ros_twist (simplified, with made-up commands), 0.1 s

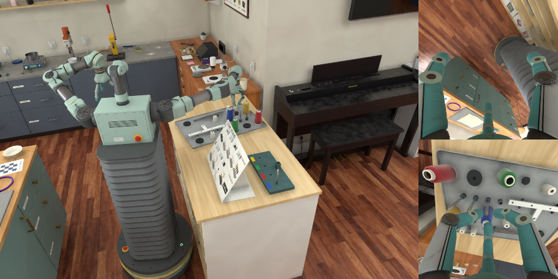R 480 -660 202, 4 -3 -100, 0 100 -3, 23, tips 0 -19 146, 17 10 146, -18 10 147. L 404 205 378, 0 0 -100, 0 -100 0, 142, tips 0 82 147, 71 -41 147, -71 -41 147. Base. Camera -1429 -429 1232, 82 -1 -57, -5 -100 -5

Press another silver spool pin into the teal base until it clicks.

right_twist: {linear: {x: 0.071, y: 0.009, z: -0.090}, angular: {x: 0.00, y: 0.00, z: 0.00}}
right_gripper: {position: 0.023}
right_thumb: {thumb_x: 0.000, thumb_y: 0.000, thumb_z: 0.000}
right_index: {index_x: 0.000, index_y: 0.000, index_z: 0.000}
right_middle: {middle_x: 0.000, middle_y: 0.000, middle_z: 0.000}
left_twist: {linear: {x: 0.002, y: 0.003, z: -0.001}, angular: {x: 0.00, y: 0.00, z: 0.00}}
left_gripper: {position: 0.142}
left_thumb: {thumb_x: 0.000, thumb_y: 0.000, thumb_z: 0.000}
left_index: {index_x: 0.000, index_y: 0.000, index_z: 0.000}
left_middle: {middle_x: 0.000, middle_y: 0.000, middle_z: 0.000}
cmd_vel: {linear: {x: 0.000, y: 0.000}, angular: {z: 0.00}}
